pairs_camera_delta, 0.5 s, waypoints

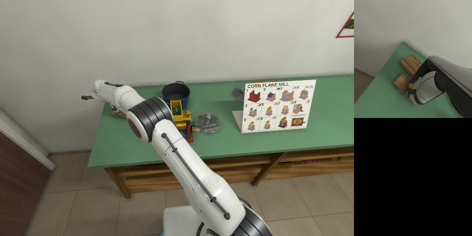R -349 -49 1025, 0 67 75, 1 -75 67, 6, tips 21 46 176, 22 83 178, 9 63 91, -14 58 81, -31 59 73. Base. Head -5 48. Camera 766, 0 -67 -74

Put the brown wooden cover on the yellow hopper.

position x=+3 y=-22 z=-27 rotation rx=-0.3 ry=-0.5 rz=-0.2 grip=-6 thumb thumb_x=+1 thumb_y=+15 thumb_z=-4 index index_x=+2 index_y=-13 index_z=-4 middle middle_x=+0 middle_y=+0 middle_z=-1 ring ring_x=+0 ring_y=+2 ring_z=-1 little little_x=+1 little_y=+0 little_z=+0 | base forward=+0 left=+0 turn_left=+0.0
